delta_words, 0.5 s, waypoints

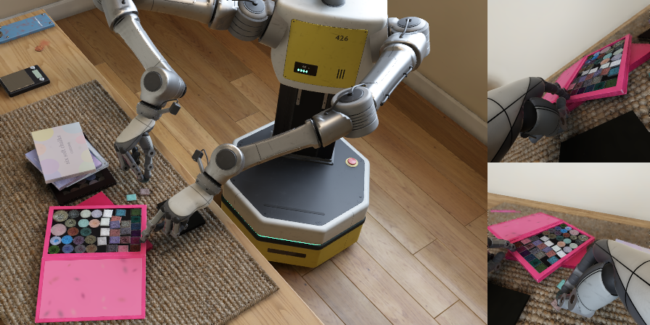R -161 1262 1126, 25 90 -37, -87 4 -50, 0, tips 16 36 135, 18 56 136, 7 47 77, -11 44 69. L -83 1311 981, -23 95 -21, 68 31 66, 0, tips 27 -85 102, 31 -119 131, 6 -44 71, -10 -41 63. Camera 1319, 5 73 68, 100 -8 0

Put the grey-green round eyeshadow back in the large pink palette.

R left 50 up 3 near 80 tipleft 1t501505499i500501499m500500501r500500500 L right 1 down 6 away 1 tipaway 1 tipright 1t500500500i499509503m500500499r500500500
